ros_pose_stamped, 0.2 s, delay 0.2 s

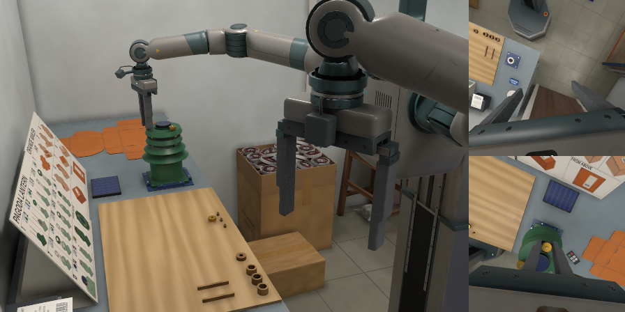R 621 -679 230, 0 0 -100, 27 -96 0, 28. L 478 477 438, 0 0 -100, -54 84 0, 128. Base. Camera 748 1001 770, -24 -90 -38, -96 27 -2
right_pose: {position: {x: 0.6209, y: -0.6794, z: 0.2298}, orientation: {x: 0.990, y: 0.138, z: -0.001, w: 0.002}}
right_gripper: {position: 0.0283}
left_pose: {position: {x: 0.4780, y: 0.4769, z: 0.4380}, orientation: {x: -0.284, y: 0.959, z: -0.001, w: 0.002}}
left_gripper: {position: 0.1280}
base: {forward: 0.0000, left: 0.0000, turn_left: 0.000}

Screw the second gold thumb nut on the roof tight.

right_pose: {position: {x: 0.6192, y: -0.6767, z: 0.2297}, orientation: {x: 0.888, y: 0.460, z: -0.001, w: 0.002}}
left_pose: {position: {x: 0.4779, y: 0.4768, z: 0.4381}, orientation: {x: -0.284, y: 0.959, z: -0.001, w: 0.002}}
